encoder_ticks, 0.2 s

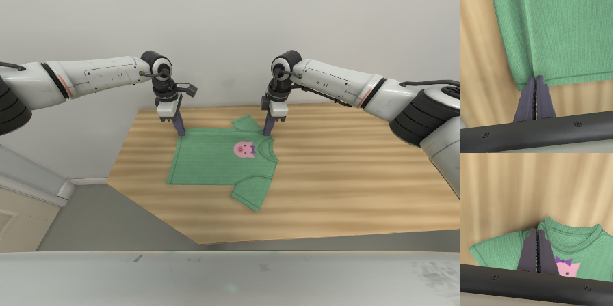R joints 82 23 -88 67 -98 85 -46, 577 -150 812, 3 0 -100, -100 -1 -3, 3. L joints 91 28 -103 69 -86 77 -49, 577 194 812, 3 0 -100, -100 -1 -3, 4. Torso joints 305. Base. Head 0 54. Camera 143 0 1264, 59 0 -81, 0 -100 0
2983,2310,1052,2811,938,3021,1520,3,3082,2368,873,2838,1070,2923,1494,4,305,0,0,2048,2048,2663

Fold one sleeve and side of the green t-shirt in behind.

3012,2328,1052,2850,947,3032,1539,0,3119,2384,868,2877,1080,2933,1514,2,305,0,0,2048,2049,2663
